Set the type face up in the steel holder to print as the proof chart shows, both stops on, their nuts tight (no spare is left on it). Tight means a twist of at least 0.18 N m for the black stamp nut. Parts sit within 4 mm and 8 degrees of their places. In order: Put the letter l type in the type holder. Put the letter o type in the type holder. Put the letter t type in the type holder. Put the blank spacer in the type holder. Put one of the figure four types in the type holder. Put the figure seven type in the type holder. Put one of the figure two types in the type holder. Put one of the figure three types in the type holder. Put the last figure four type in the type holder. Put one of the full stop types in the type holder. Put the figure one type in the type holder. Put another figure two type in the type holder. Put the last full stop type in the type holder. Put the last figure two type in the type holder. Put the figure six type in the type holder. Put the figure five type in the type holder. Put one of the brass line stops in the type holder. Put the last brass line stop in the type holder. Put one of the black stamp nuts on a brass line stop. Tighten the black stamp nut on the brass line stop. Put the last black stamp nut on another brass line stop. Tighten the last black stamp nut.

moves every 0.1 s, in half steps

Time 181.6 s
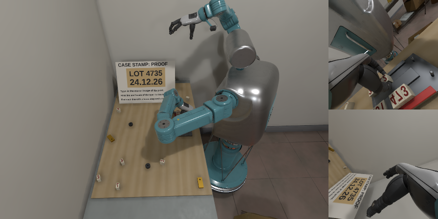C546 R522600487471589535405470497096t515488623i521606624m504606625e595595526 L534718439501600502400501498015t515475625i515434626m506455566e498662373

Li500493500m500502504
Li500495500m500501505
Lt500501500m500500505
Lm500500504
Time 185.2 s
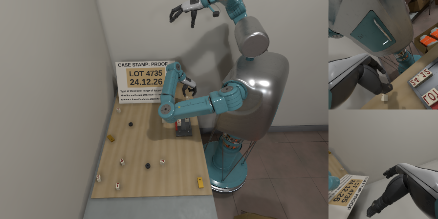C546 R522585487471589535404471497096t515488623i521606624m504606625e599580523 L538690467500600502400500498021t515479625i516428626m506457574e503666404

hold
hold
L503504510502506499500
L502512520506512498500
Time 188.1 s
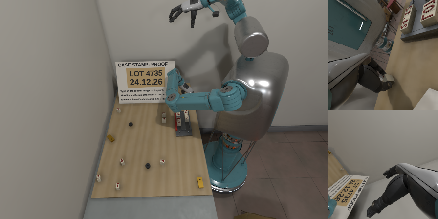C546 R522585487471589535404471497096t515488623i521606624m504606625e599579523 L541721494513597522413500549011t515473625i515437626m507457574e513671429

Lm500500497
L500502500t501492498i501507498m500500497
Lm500500497
Lt500493499m500500497
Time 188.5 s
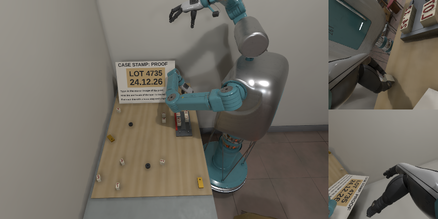C546 R522585487471589535404471497096t515488623i521606624m504606625e599579523 L541721494513597522413500549010t515472624i516437625m507456570e513671429

L500498500m500500497
L500490500
L500476500m500500498
L499456496
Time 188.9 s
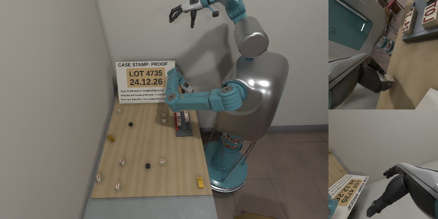C546 R522585487471589535404471497096t515488623i521606624m504606625e599579523 L541717494513597522413500549010t515472625i516437626m507456567e512671429

L499442490501498502500
L497436465503490503500e469478457
L496438434503482503500e460480422
L492456404502476506500
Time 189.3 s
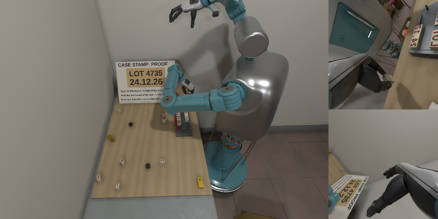C546 R522585487471589535404471497096t515488623i521606624m504606625e599579523 L540705484508596525409497541010t515472625i516437626m507456567e506666420

L490474385502472508500
L491490375502470508500
L490496371502468508500
L490500373501468508500
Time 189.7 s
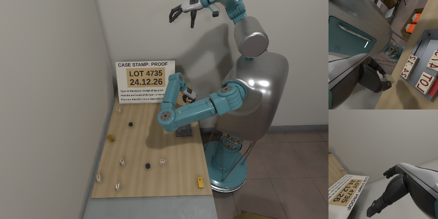C546 R522585487471589535404471497096t515488623i521606624m504606625e599579523 L537702459495596528403489520010t515472625i516437626m507456567e503665390

L492504378501470508500
L493508395501474508500
L493512414500478506500
L495522439499484504500
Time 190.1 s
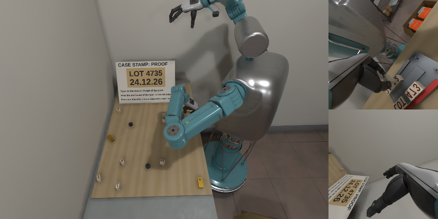C546 R522585487471589535404471497096t515488623i521606624m504606625e599579523 L535704438484595527401483501010t515472625i516437626m507456567e509657361

L497530459499490503500
L500526479
L499516492498498501500
L498508501
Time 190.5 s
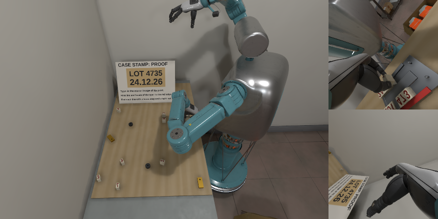C546 R522585487471589535404471497096t515488623i521606624m504606625e599579523 L535709434482595526402482498010t515472625i516437626m507456567e513655355

hold
L500500500
hold
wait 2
L499510498504498499500
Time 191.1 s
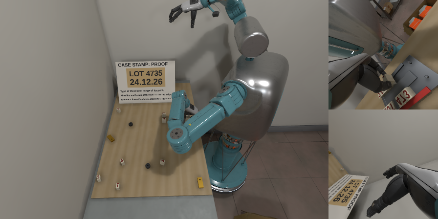C546 R522585487471589535404471497096t515488623i521606624m504606625e599579523 L535709434482595526402482498010t515472625i516437626m507456567e513655355

L501520497506498500500
L502526499
L501526502
L501522502
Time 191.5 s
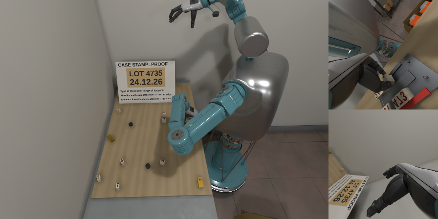C546 R522585487471589535404471497096t515488623i521606624m504606625e599579523 L535714434482594528402483497010t515472625i516437626m507456567e514656354

L501514502
L504506501
L504502501499500498500t502493499m500500499
L499502503500500487500
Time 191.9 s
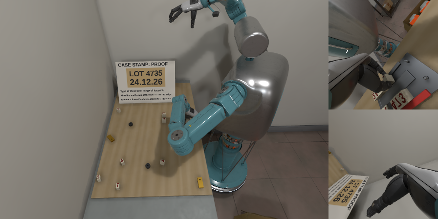C546 R522585487471589535404471497096t515488623i521606624m504606625e599579523 L535716434483594528402483497010t515472625i516437626m507456567e514657354

L492504502501500477500
L489504504500500475500
L490504503500500481500
L495506504501500489500
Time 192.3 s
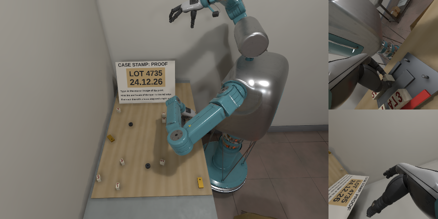C546 R522585487471589535404471497096t515488623i521606624m504606625e599579523 L534717435498596528400498497010t516472625i516437626m507456566e514658355

L499506503t500495499i500505499
Lt500498500i500502500
Lt500501500i500499500
Lt500501500
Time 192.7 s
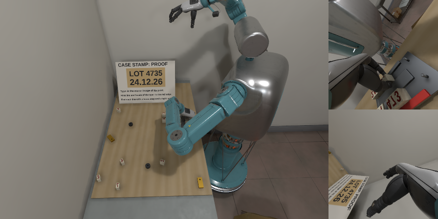C546 R522585487471589535404471497096t515488623i521606624m504606625e599579523 L534717435499596528400500497011t516473625i515436626m507456566e514659355

Lt500502500i500498500
Lt500502500i500498500
Lt500505500i500494500m500500501
Lt500505499i500493499m500499503
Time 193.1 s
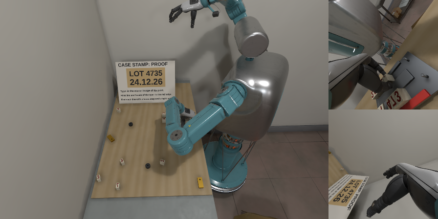C546 R522585487471589535404471497096t515488623i521606624m504606625e599579523 L534717435499596528400500497016t516476625i515433626m507456566e514659355

Lt500503499m500499504
Li500498500m499500506
hold
Lm500501503
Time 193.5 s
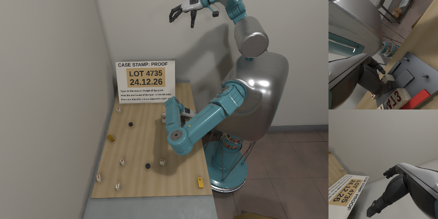C546 R522585487471589535404471497096t515488623i521606624m504606625e599579523 L534717435499596528400500497021t516479624i515428625m506456572e514659355

hold
Lm500500501
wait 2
L500490500
L498476501
L495458497498496501500e496474493
